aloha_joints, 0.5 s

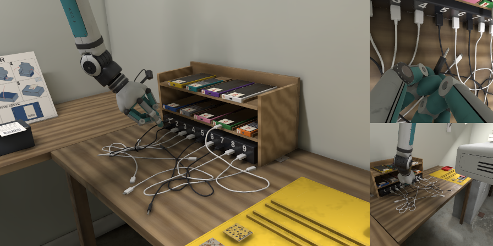R joints -31 53 112 82 -34 74, 582 148 92, 53 -33 -78, -61 -78 -9, 7, tips 0 -8 144, -20 7 92, 6 9 147, 16 1 116, 11 -9 117. Torso joints 824. Base. Camera 165 -793 459, 45 83 -34, 86 -50 -7
[-0.533, 0.927, 1.950, 1.430, -0.591, 1.288, 0.04, 0.000, -0.008, 0.144, -0.020, 0.007, 0.092, 0.006, 0.009, 0.147, 0.016, 0.001, 0.116, 0.011, -0.009, 0.117, 0.824, 0.000, 0.000, 0.000]

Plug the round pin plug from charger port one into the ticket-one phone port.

[-0.471, 0.912, 1.933, 1.071, -0.447, 1.247, 0.00, 0.000, -0.005, 0.143, -0.020, 0.007, 0.093, 0.004, 0.005, 0.145, 0.015, -0.005, 0.113, 0.013, -0.005, 0.114, 0.824, 0.000, 0.000, 0.000]
